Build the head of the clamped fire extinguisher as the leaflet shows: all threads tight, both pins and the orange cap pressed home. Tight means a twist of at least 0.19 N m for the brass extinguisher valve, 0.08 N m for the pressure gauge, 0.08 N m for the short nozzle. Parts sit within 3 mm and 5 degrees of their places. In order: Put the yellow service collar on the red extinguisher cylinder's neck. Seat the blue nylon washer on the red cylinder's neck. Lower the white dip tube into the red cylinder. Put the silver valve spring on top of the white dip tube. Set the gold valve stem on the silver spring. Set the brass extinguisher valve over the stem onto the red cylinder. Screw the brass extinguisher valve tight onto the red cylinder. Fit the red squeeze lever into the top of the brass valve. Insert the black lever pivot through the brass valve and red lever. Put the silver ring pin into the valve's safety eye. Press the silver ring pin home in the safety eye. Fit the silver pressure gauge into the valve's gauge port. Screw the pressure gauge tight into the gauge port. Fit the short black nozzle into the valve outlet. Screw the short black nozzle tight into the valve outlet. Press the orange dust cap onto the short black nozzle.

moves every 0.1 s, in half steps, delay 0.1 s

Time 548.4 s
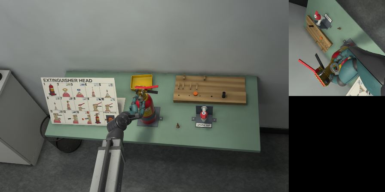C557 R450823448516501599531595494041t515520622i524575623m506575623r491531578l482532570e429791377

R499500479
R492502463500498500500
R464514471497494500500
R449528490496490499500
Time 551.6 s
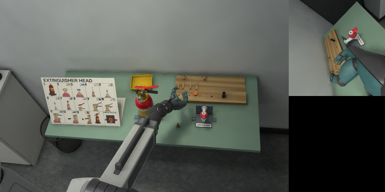C557 R500841468511519597569569478041t515520622i524575623m506575623r491531578l482533570e465805403

hold
hold
hold
R504500501500498497500i500497500m500499500
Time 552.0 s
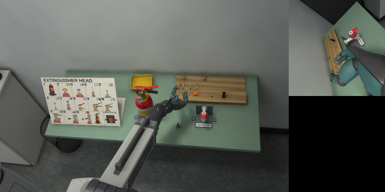C557 R500841468511519597569569478041t515520622i524575623m506575623r491531578l482533570e465805404

R520504504496492486500t500504500i500494500m500495500
R542506508496484476500t500505500m500494500
R568502514513476480500
R590496519532470489500i499497500
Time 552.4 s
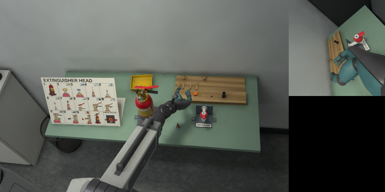C557 R506842469505519598579560485032t515524622i524570623m506570623r491531578l482533570e469808404

R596496518534464489500t501507498i499495499m500496498r500499497l501499499
R593494516526462480500t500502500i500500499m500500499r500500499l501500500
R581492511505462458500i500502500m500501500
R568492511486462440500t500498501
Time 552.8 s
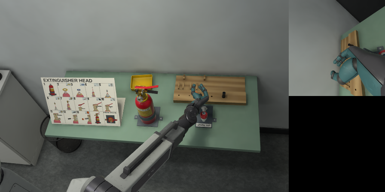C557 R525840473479500598585549518025t515528621i523567622m506568622r491531578l482532570e493818401

R561494513476464434500l500500501
R560498515472466433500
R556504514472464433500
R553506514470462435500
